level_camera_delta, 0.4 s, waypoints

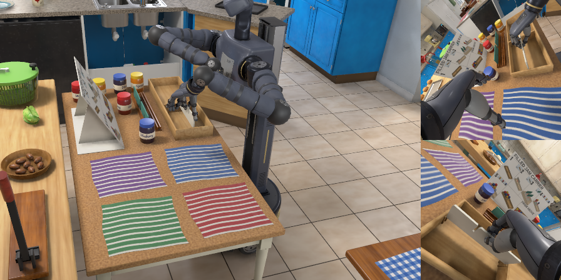R -59 937 1823, -13 99 -1, -89 -12 -43, 0, tips 16 38 124, 22 52 126, 6 51 126, -13 50 122, -27 49 109. L -54 822 1545, 0 100 0, 70 0 -71, 96, tips 15 12 123, 21 -106 124, 4 -106 125, -13 -107 122, -28 -104 102. Base. Camera 1035, 3 52 85, 100 -5 0

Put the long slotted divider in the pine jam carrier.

R500502500500500500500t500528487i496478489m500490495r500498499l499501500 L500500500t500500500 B500500500
